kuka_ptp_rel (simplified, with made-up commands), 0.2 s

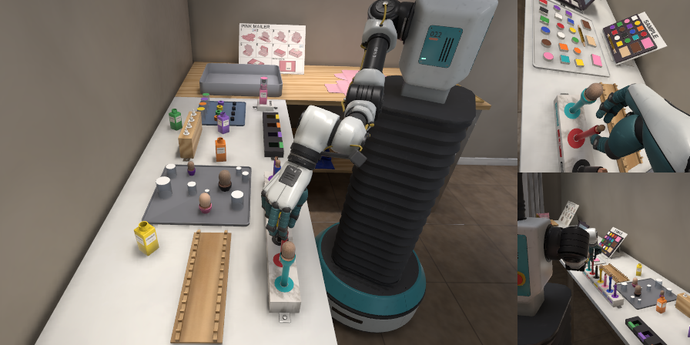R joints 55 -8 48 -14 -64 14, 716 -166 146, 3 0 -100, 99 -14 3, 25, tips 15 26 125, 24 67 125, 6 67 125, -10 40 64, -21 39 59. Torso joints 375. Base. Camera 1169 5 620, -72 -39 -57, -49 87 3

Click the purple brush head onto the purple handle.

PTP_REL {A1 0.40, A2 1.84, A3 3.86, A4 2.43, A5 -4.10, A6 -2.51}
GRIP(25.3)
SET_ring({ring_x 0.1, ring_y 0.2, ring_z 1.7})
